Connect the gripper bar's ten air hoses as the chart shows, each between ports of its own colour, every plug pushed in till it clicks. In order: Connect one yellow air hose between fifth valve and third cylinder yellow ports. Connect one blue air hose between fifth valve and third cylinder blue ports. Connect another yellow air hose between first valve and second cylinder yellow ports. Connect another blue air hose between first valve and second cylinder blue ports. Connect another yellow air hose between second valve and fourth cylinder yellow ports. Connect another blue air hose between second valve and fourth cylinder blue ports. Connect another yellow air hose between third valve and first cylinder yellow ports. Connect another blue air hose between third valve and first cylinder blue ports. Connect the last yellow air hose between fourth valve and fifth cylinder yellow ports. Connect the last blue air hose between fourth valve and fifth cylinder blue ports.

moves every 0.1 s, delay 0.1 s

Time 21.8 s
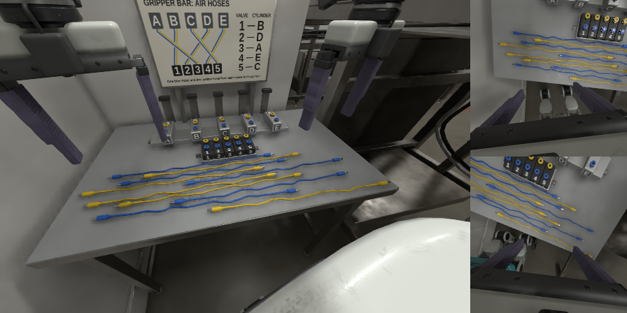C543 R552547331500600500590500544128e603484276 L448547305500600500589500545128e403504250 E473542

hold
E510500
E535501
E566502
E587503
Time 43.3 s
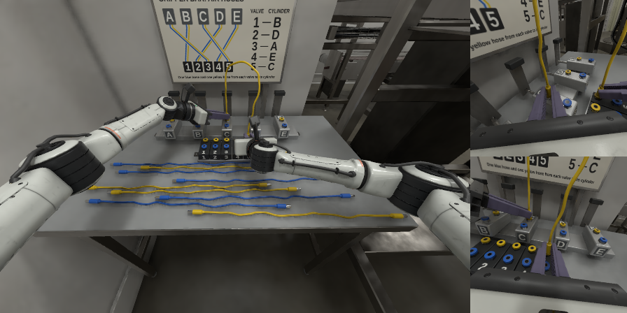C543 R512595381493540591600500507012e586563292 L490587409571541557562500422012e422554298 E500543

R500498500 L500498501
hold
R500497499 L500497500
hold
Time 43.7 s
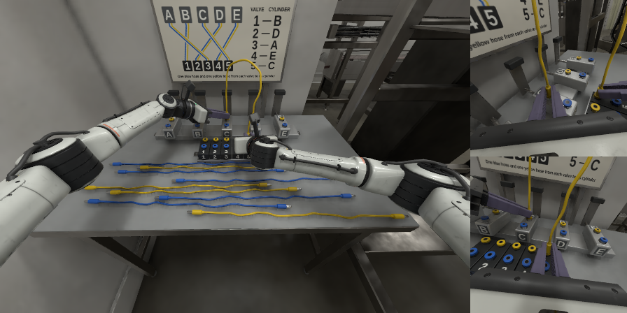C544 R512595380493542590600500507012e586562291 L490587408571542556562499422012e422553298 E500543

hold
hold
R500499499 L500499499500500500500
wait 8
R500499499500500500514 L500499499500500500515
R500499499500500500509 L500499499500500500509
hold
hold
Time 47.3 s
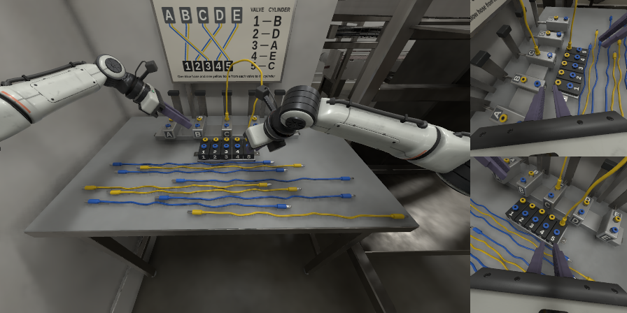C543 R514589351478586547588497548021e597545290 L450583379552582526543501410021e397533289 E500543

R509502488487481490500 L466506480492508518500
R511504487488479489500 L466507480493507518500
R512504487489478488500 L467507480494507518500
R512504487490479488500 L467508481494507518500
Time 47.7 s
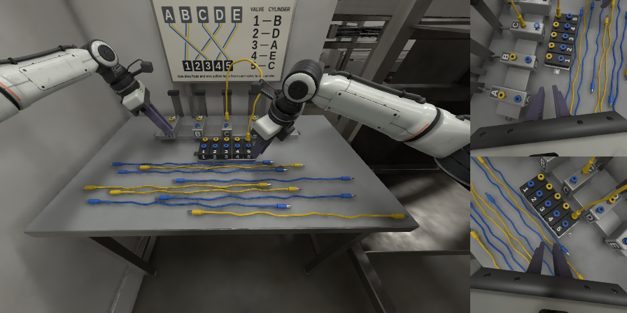C544 R518590345482596523568495574021e594541292 L435586370530595512532502405021e398528289 E500543

R512504488490479488500 L466508481493507518500e503489499
R510505492490479487500 L466508482494507518500
R508506497491480486500 L466509484495507519500
R504507506493482484500 L464511485495507519500
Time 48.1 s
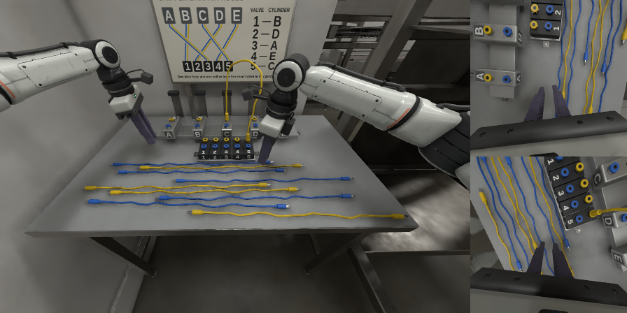C543 R523593342497600504540498592021e585538296 L420590363503600502521502402021e398525288 E500543

R502508514494483482500 L464512487496508519500
R499509521495483481500 L463513489497508519500
R497510525497483481500 L463513490497508518500e496499497
R497509524498485482500 L467511491498508516500e496496497
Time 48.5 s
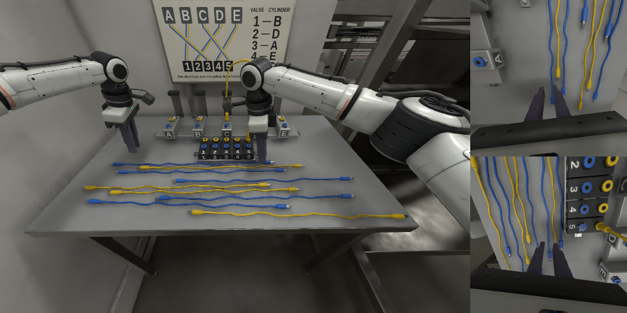C544 R523596348521598497517499598021e568536300 L405595358478598499510501401021e397525288 E500543

R497507521499488484500 L473509493498507514500e496500497
R498505515500491489500 L481507495499504510500e497501498
R499503510500494493500 L488505497499502506500
R500502506501497496500 L495502499500502503500
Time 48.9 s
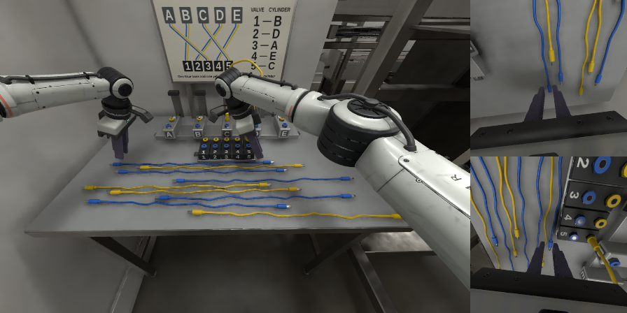C544 R522599356541591499500501600021e542537298 L394599355460591499501500400021e395524286 E500543

L498501499500501501500
hold
L501499500
hold
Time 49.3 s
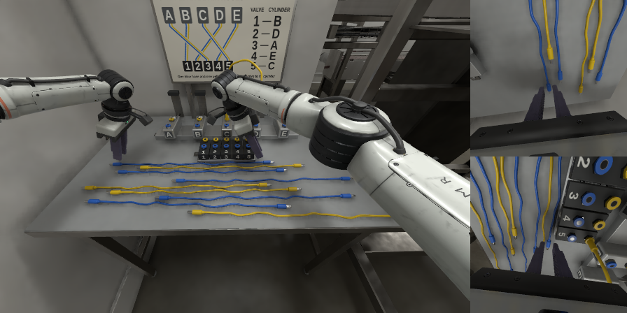C544 R522599357542591501499500600021e541537298 L394599355459591500500500400021e395524286 E500543

hold
hold
R504503501 L496504500
R508508501 L492509500500499501500
R511513501 L488513500
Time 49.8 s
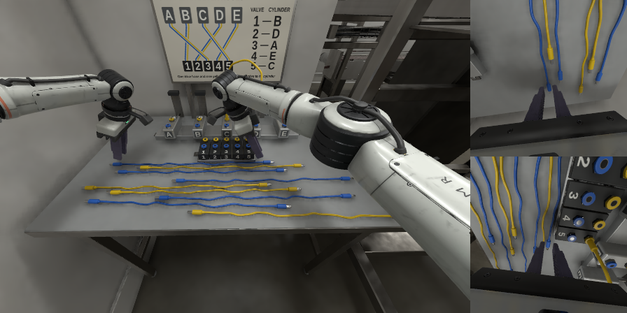C543 R522600357542591501499500600021e541537299 L393599355459591500500500400021e395525286 E500543

R513515502 L486515501
R513514502 L487515500
R510513501 L490514500
R506511500 L493511500
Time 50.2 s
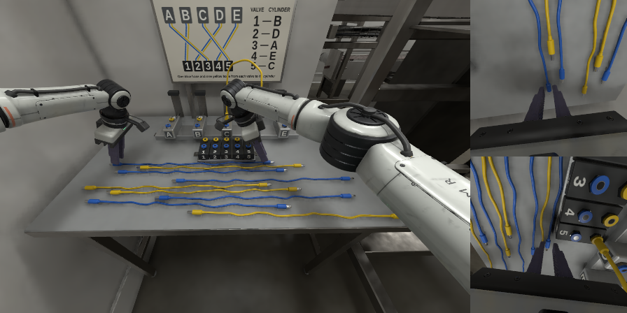C544 R528606358542591501499500600021e548541300 L387606355458591499501500400021e393529286 E500543

R503507501 L496507500
R501503504 L499503500500499501500
R500502506 L500502500
R500503504 L500503500500500500500
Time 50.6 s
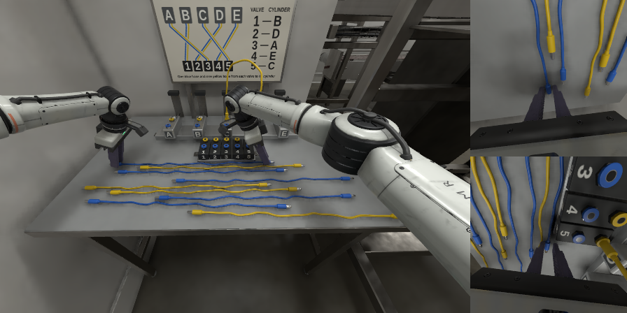C543 R530609359542591501499500600021e547542299 L386609355457590499502500400021e393530286 E500543

R500505501500499500500 L500505500
hold
L500501500
hold
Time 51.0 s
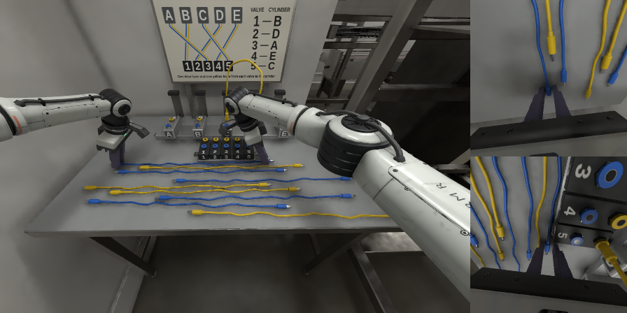C544 R530610359542591501498500600021e546543299 L386611355457590499502500400021e393531286 E500543

R500500501500500500486 L500500500500500500486
hold
hold
hold
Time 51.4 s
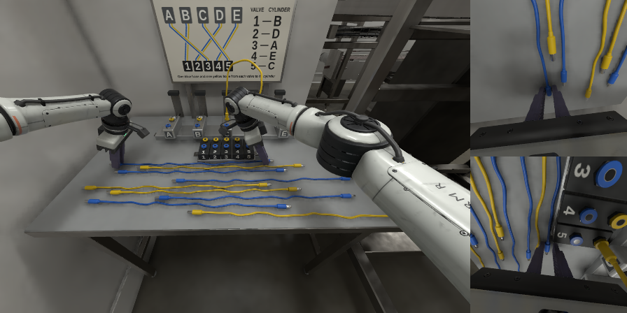C544 R530610360542591501498500600013e546543299 L386611355457591499502500400013e393531286 E500543

R500500500
hold
hold
hold
R500495501500500502500 L500495501500500498500
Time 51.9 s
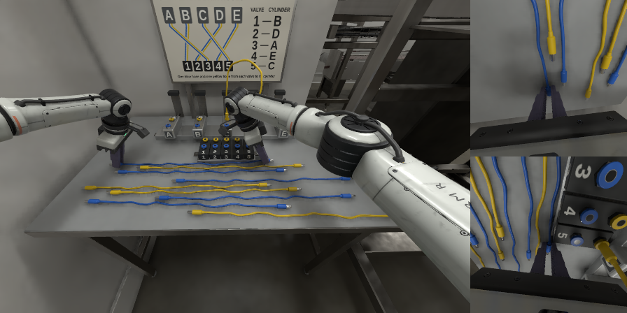C543 R530610360542591501498500600012e546543299 L386611355457591499502500400013e393531286 E500543

R500489501500501504500 L501489501501500496500
R501483501501503508500 L505482502501499492500
R502479499502505512500 L509478503501498488500
R505477497502507516500e545485501 L515476504501497485500
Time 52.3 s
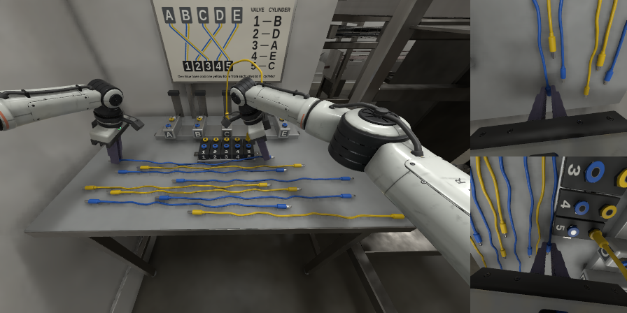C543 R530605360534594501501499600012e551540300 L387605356466594500503501400013e392529285 E500543

R508476495503511518500e552486497 L520476505502495482500
R510477493504514520500 L524478505503494480500
R511480491504515521500 L526480505503494480500e496496496
R512481490504515521500 L527481505503494480500e496497496
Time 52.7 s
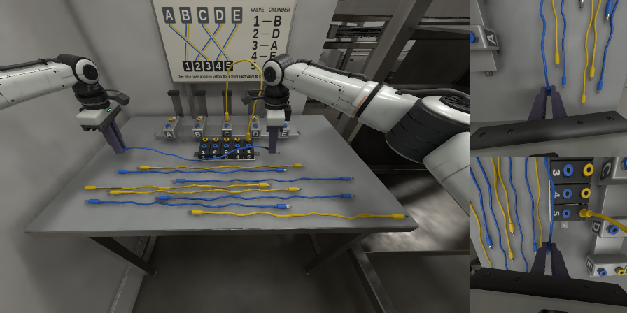C544 R534594357503600505523495597012e581535297 L398594358497600502512502401013e389526282 E500543

R512482491504516520500 L528481505503493479500e495500496
R510482492505516520500 L528482506503493479500
R508483493506516519500 L528483507503493480500
R505486495507516518500 L528486509504493481500
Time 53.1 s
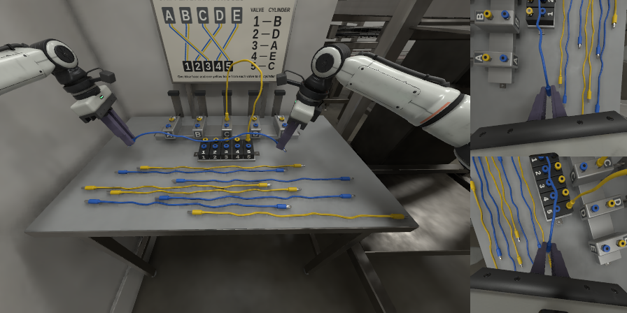C544 R538586354478596515544496590012e598538290 L409586360524597507522501402013e388527281 E500543

R502489497509517516500 L528489512505493481500
R499491499510518514500 L529491515506492482500
R497493501511518513500 L529492516506491483500
R496494502512519513500 L529493517507491483500e492508495
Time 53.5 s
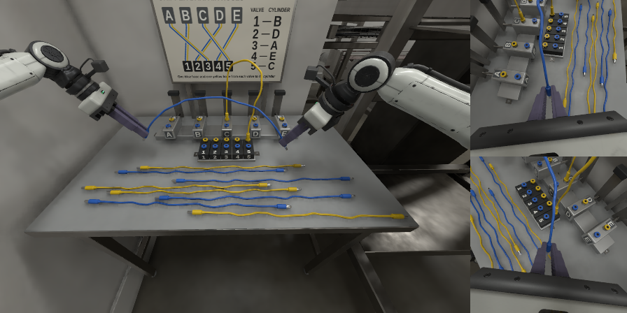C544 R539581353464586537568497574012e613542278 L422581366548586518534501406013e385531279 E500543

R495494502513519513500 L530494517507492483500e492509492
R492495502514518512500 L532495517508492483500e491514491
R488496503515517511500e505505492 L534496517509491483500e491518492
R485498504516517510500e497515500 L536497516509491483500e491519492
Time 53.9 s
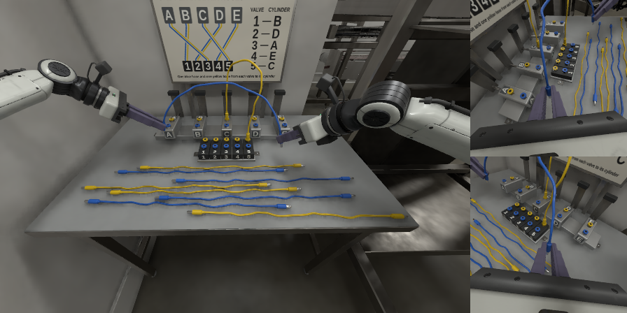C543 R535579354465566567588498548012e621547268 L438578375566565537548501412013e381537276 E500543

R483498505517516508500 L539498516509491484500
R480501505515516507500 L542498516509492487500
R477505505512515505500 L547499515507494490500
R473508505508514503500 L552499515504496493500e516505516
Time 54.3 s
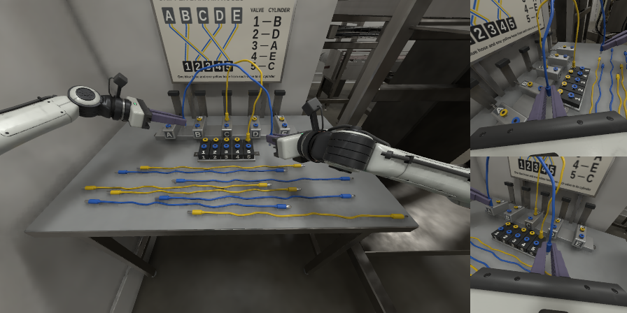C543 R526580356477546586597500526012e612559275 L457578382573546551558500418013e382545276 E500543

R472511506504513501500 L554499515502497496500e521497520
R475512510502511500500 L552499516501497499500e526494523
R479511516501508500500 L548501517e531494525
R485508522500505500500 L540501518
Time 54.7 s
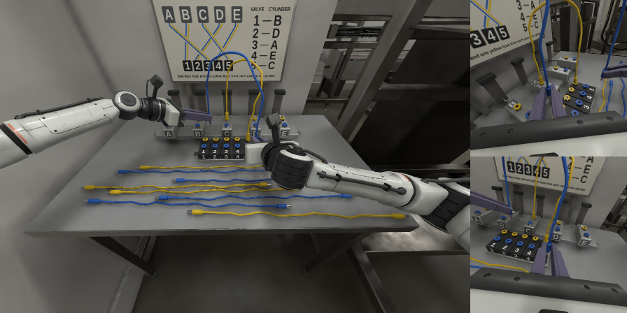C544 R516584359490542590599500511012e598566284 L477577388572542555561499420013e390543284 E500543

R491506523500503500500 L530503517
R496503519 L520502513
R499501513e498496502 L511502508
R500500506 L505501503
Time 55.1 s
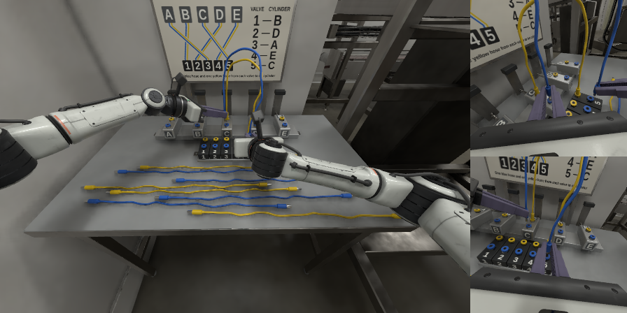C544 R512586369494542591600500506012e588567289 L490578394572542555561500421013e403544293 E500543

hold
R500501500
hold
hold
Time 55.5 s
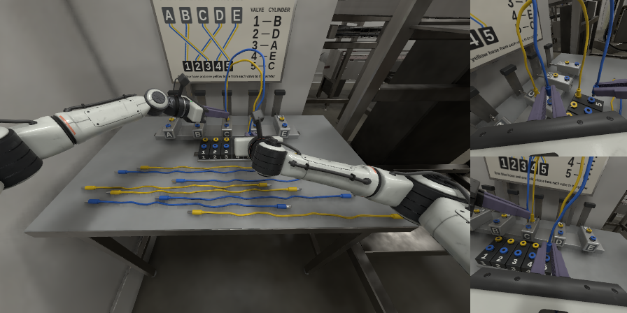C544 R512587369494542591600500506012e588567289 L490579395572542555561500421013e404544293 E500543

hold
hold
hold
hold
